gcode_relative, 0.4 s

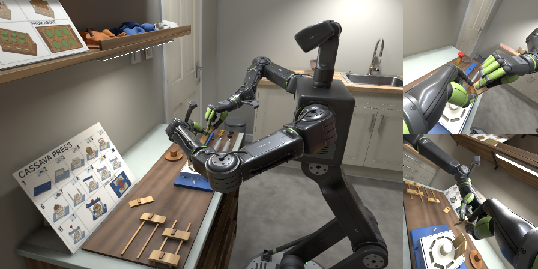R 426 -9 235, 36 35 -86, 60 62 51, 0, tips 15 36 124, 16 54 125, 7 43 69, -10 40 61, -21 40 55. L 444 10 224, -61 -61 -51, -71 71 -1, 10, tips 15 -30 124, 15 -65 125, 6 -45 63, -10 -42 56, -22 -42 50. Base. Camera 161 1078 699, 25 -88 -40, -96 -27 0

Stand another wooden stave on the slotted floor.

T1 G91 G1 X0.6 Y0.7 Z-0.6
T1 M100 (middle) 0.0 0.1 -3.2
T1 M100 (ring) 0.1 0.4 -2.9
T1 M100 (little) -0.5 1.0 -2.3
T2 G91 G1 X11.7 Y12.1 Z9.0 A0.1 B0.2 C0.1 S16.1
T2 M100 (thumb) -0.3 7.0 0.6
T2 M100 (index) -0.4 -6.3 0.5
T2 M100 (middle) 0.0 0.5 1.0
T2 M100 (ring) 0.1 0.6 1.1
